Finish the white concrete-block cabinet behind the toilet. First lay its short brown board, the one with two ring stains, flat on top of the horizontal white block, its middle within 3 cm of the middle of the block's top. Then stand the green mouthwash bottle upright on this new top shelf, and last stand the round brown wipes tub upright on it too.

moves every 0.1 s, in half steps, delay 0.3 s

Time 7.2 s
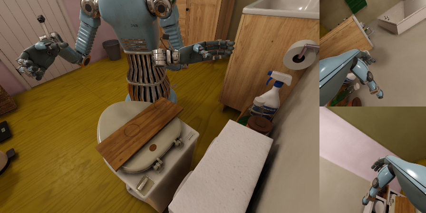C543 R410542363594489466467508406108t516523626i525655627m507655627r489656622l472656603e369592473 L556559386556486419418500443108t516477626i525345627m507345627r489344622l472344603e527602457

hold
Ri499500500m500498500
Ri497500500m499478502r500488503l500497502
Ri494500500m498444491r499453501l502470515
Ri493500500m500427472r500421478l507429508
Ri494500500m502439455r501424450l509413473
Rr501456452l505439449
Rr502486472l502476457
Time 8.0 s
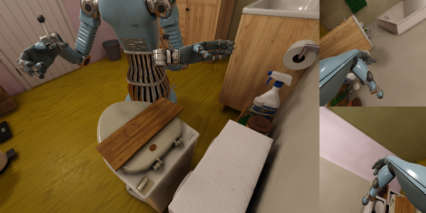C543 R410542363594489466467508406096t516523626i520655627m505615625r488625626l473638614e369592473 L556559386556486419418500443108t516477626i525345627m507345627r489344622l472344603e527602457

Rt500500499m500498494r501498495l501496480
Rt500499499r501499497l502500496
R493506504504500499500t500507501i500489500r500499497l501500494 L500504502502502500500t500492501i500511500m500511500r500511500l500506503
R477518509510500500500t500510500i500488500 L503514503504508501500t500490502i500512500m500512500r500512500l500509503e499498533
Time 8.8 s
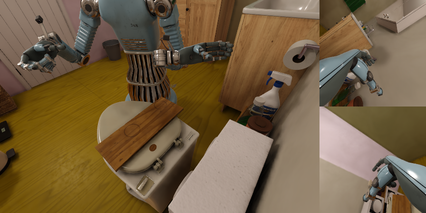C543 R406545364593491466467514407058t516532627i516645627m507569582r490563572l479561563e368590475 L556561386553488416415501447098t516470628i525355627m506355627r489355622l472352607e527602460

R454578486533504501500 L510548510513528505500i500512500m500512500r500512500l500511499
R469566480533504501500t500504499 L510550510513530505500t500495498i500510500m500511500r500510500l500505500
R481554478535504500500 L511548512513528505500t500494500i500505500m500505500r500505500l500505500
R486546474537504500500 L510548510515528505500t500489500i500503500m500503500r500503500l500503500
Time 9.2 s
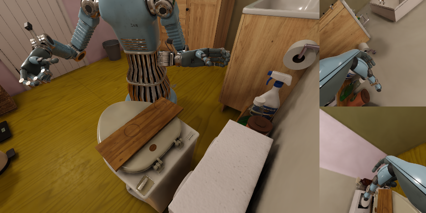C543 R394561364593499462465535413054t516534628i516639627m507569582r490563572l479561563e361585482 L557571388536497407407502464073t516459629i525370627m506370627r489369622l472367606e531597477

R490546474537504502500t500500499 L510548508515528505500t500488500
R493548471537502502500t500502500i500495501m500499498r500500499l501500499 L512550509515528505500t500498500i500504500m500503500
R494550464537502500500t500501500i500498500m500500499r500501500l501500500 L512550509515530505500t500498500i500501500m500501500l500501500
R497554460535504500500t500501500i500501500 L510548508513530505500t500496500i500503500m500502500
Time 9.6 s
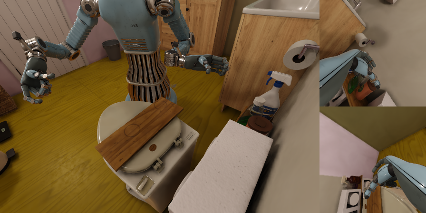C543 R389573359592509461463557427050t516537627i516639627m507569582r490563572l479561563e356580475 L558582389514508401401502486056t516451628i525378627m506378627r489377622l472374606e542585494

R501556459535504502500m500500501e507486424 L512548508513528505500t500488500i500506500m500503500
R502556456535504502500e515486421 L512548508515528505500t500499500i500499500m500499500
R505556458537504502500e519482420 L512548508515528503500t500501500e546436502
R506554462537504502500 L512548508515528503500
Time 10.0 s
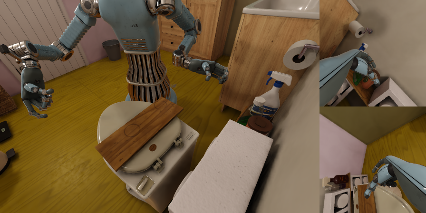C543 R388586351591519464462575446048t516538627i516637627m507569581r491563572l479561563e353575462 L560594391491519402400498509048t516445628i525380627m506380627r489378622l472375606e552569503

R507550468535504502500 L510548508515528505500
R510546471535504500500 L510548506513528505500
R512550473535504500500 L512548506513528505500
R518558471531504501500 L512548506515528503500
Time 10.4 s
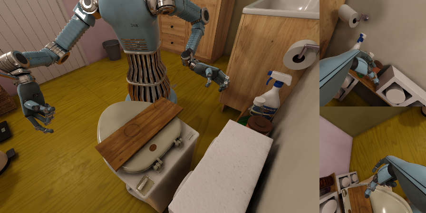C543 R389599342590530468461587470048t516539627i516639627m507569582r491563572l479561563e357571444 L561606393469529409405493530048t516444628i525379627m506379627r489378622l472375606e562556503

R525568474525502502500 L510550506515528503500
R536580477519502502500 L509550504513530505500
R544586484515502501500 L511548504513528505500
R551582497513502501500 L509546504513526503500
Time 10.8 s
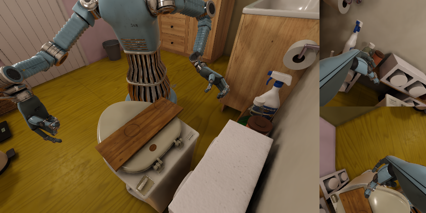C543 R392611336590536475461592494048t516539627i516639627m507569582r491563572l479561563e365566428 L562617394449536422414486549048t516444628i525379627m506379627r489378622l472375606e568547500

R548568505511504502500 L509540504513524503500
R541550507509502502500 L509534504511520504500
R528532506507500503500 L505524503509512502500
R511514504 L502510502504506499500
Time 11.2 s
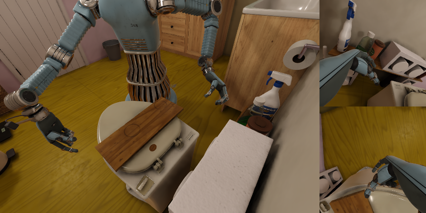C543 R403629334590539479461592505048t516539627i516639627m507569582r491563572l479561563e377566418 L564628396432541439427477565048t516444628i525379627m506379627r489378622l472375606e574544493

hold
R498500500
hold
hold
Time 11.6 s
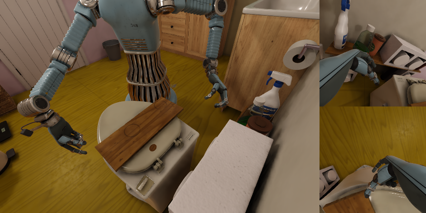C543 R408636335589541480460591509048t516539627i516639627m507569582r491563572l479561563e383568416 L565632397427543447433473570048t516444628i525379627m506378627r489378622l472375606e578542486

L498500500500498502500
L491502498504498507500
L478506493508500517500e501502496
L463510490513500528500e500506498
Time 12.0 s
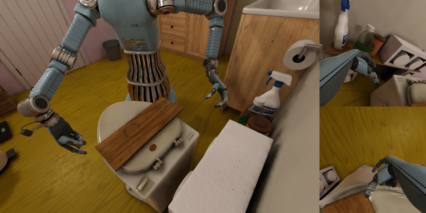C543 R407636335589541480460591509048t516539627i516639627m507569582r491563572l479561563e383568416 L564632397427543447433473570048t516444628i525379627m506378627r489378622l472375606e578542486

Re504504501 L448514489519498537500e498510500
L436516488526498543500e496512501
L428514490534496550500e496514501
L427510496540494550500e498514500
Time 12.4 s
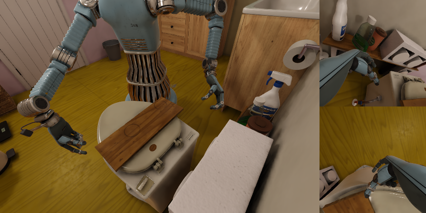C543 R407635335589541480460591509048t516539627i516639627m507569582r491563572l479561563e383568416 L558634395421534449438457566048t516444628i525379627m506379627r489378622l472375606e577543485

Re500502500 L427508504545492545500e496516499
L433506511548490540500e494518499
L438500518549488536500e497514497
L450502524551486527500e497514497
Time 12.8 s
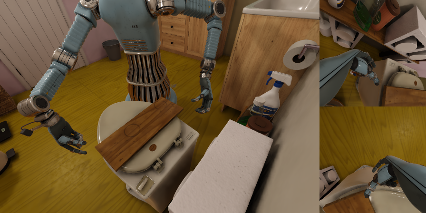C543 R408636335589541480460591509048t516539627i516639627m507569582r491563572l479561563e383569416 L542637394414517452458422546048t516444628i525379627m506378627r489378622l472375606e576546485

L463498525547488518500e495516497
L476496528541488511500e495514497
L483496524534488507500e497512495
L490496519525490502500e498508498
